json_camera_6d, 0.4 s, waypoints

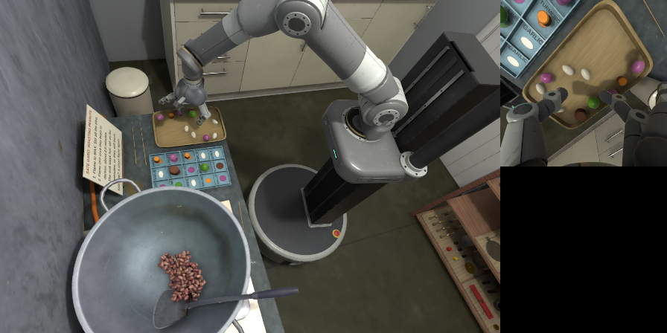R -235 -204 1093, -20 51 84, -84 -53 12, 57, tips 0 -41 176, 30 124 157, 0 40 178, -30 120 161. Base. Camera 950, 18 -48 -86
{"arm": {"position": [-0.235, -0.204, 1.093], "rotation": [-0.503, 0.680, -0.534, -0.840, -0.531, 0.115], "gripper": 0.057, "thumb": [0.000, -0.041, 0.176], "index": [0.030, 0.124, 0.157], "middle": [0.000, 0.040, 0.178], "ring": [-0.030, 0.120, 0.161]}, "base": [0.000, 0.000, 0.000]}

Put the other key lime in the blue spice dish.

{"arm": {"position": [-0.236, -0.249, 1.121], "rotation": [-0.510, 0.699, -0.501, -0.840, -0.530, 0.115], "gripper": 0.058, "thumb": [0.000, -0.042, 0.175], "index": [0.030, 0.124, 0.157], "middle": [0.000, 0.039, 0.178], "ring": [-0.030, 0.125, 0.157]}, "base": [0.000, 0.000, 0.000]}
